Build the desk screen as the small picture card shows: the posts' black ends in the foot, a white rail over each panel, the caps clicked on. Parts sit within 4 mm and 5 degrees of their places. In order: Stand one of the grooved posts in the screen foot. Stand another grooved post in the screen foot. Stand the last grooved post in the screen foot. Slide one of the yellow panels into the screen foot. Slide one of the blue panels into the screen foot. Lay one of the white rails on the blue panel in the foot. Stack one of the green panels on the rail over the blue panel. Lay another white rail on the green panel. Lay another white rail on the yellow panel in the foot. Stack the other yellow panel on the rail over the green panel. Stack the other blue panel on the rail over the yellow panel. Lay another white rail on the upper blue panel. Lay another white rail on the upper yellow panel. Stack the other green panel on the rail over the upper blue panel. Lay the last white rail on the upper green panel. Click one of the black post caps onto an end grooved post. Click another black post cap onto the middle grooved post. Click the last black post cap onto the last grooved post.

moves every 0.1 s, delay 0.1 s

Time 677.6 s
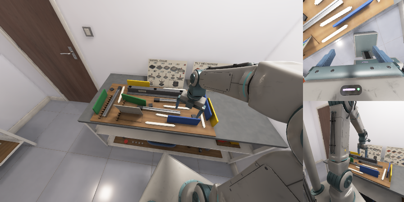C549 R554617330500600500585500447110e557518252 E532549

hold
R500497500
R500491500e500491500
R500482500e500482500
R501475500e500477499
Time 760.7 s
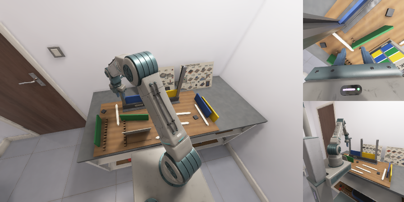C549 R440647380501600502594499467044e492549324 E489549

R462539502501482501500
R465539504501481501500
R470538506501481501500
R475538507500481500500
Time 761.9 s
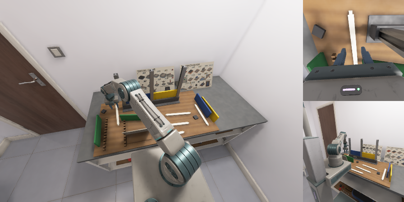C549 R419687387500600499596500529044e478585339 E489549

hold
hold
hold
R500504500
R500510500
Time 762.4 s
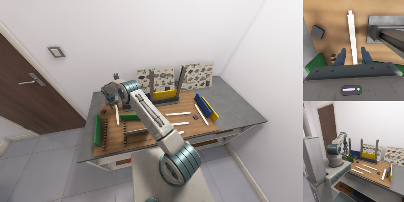C549 R419688387500600500596500529044e477586339 E489549

R500520500500499500500
R500527499
R500529499
R500527499
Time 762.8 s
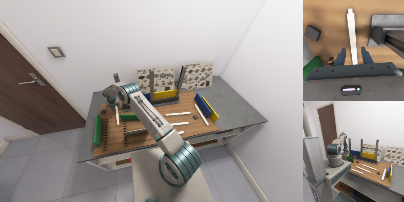C549 R419698387500600500595500530044e476593340 E489549

R500522500
R500518500
R500512500
R500507500
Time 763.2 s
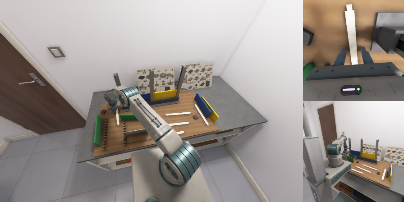C549 R418706387500600500595500530044e475599340 E489549

hold
hold
R500499500500500500460
R500500500500500500460
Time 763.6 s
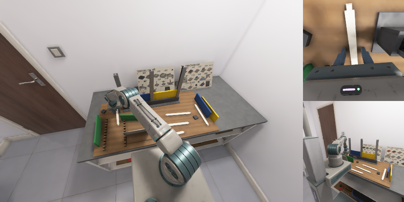C549 R418706387500600500595500530042e475599340 E489549

R500500500500500500460
R500500500500500500481
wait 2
R500496500
R500490500
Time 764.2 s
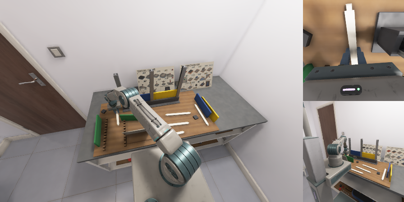C549 R418706387500600500595500530019e475599340 E489549

R500479500
R501470500
R500461500500499500500e508473500
R499457498500497500500
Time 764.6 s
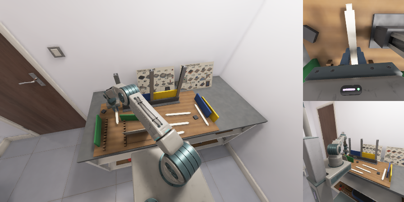C549 R418695387500600500595500530019e477590340 E489549

R497451495500493500500
R495447491500488500500
R495445488499483499500
R497445488499481499500
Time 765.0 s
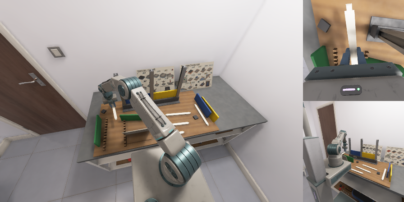C549 R417674383500600500589500545019e480576337 E489549

R499444490499480500500
R501444491500480500500
R506444493500480500500
R510444496500481499500
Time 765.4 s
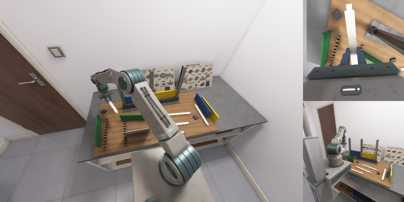C549 R417651379500600500573500569019e486563333 E489549

R516444499499481499500
R519445502499481499500
R524447505499482500500
R526448507500483500500
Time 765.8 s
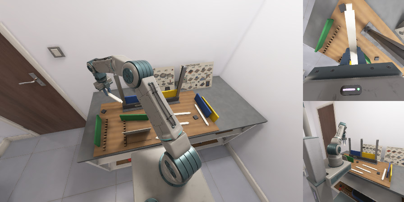C549 R425628380501600499552500586019e494552330 E489549

R529450509500484499500
R531451512500484499500
R533454516500484499500
R535456519500483500500
